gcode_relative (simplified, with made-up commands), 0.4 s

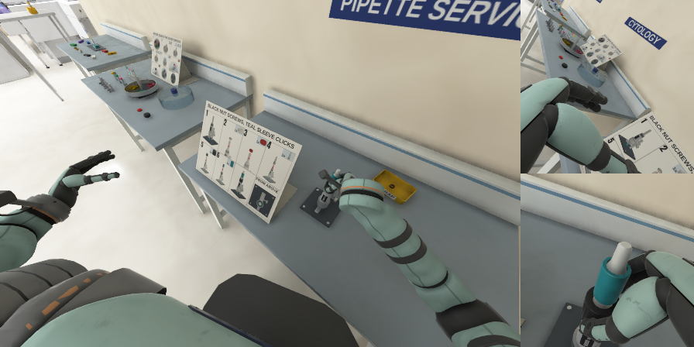R 488 -58 162, 25 41 -87, 85 -52 0, 35, tips 14 15 105, 18 63 105, 3 63 105. L 248 465 329, 86 -50 -9, -49 -87 9, 81, tips 13 10 103, 18 -89 104, 3 -89 105. Base. Camera 110 30 624, 59 24 -77, 35 -94 -3

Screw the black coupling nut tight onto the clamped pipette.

T1 G91 G1 X0.5 Y-1.2 Z-2.4 A-0.4 B0.7 C50.0 S44.8
T1 M100 (thumb) -1.5 -0.4 0.0
T1 M100 (index) 0.0 1.6 0.1
T1 M100 (middle) 0.0 1.6 0.0
T2 G91 G1 X0.2 Y-0.9 Z0.2
